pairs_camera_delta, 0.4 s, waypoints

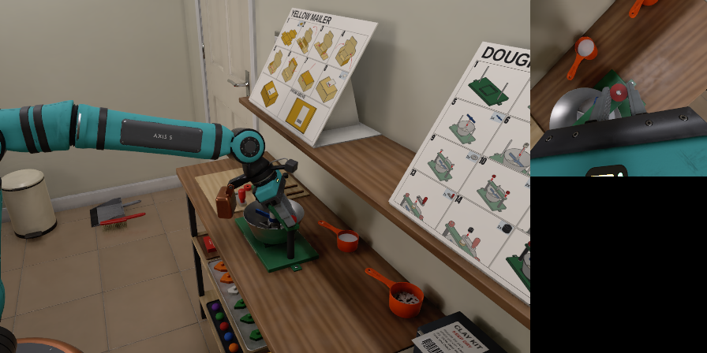R 65 105 1085, 52 80 31, -16 45 -88, 28. Base. Camera 722, -2 -89 -45

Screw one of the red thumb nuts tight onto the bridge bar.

position x=+0 y=-1 z=+0 rotation rx=+0.4 ry=+12.0 rz=+6.1 grip=-28 | base forward=+0 left=+0 turn_left=+0.0
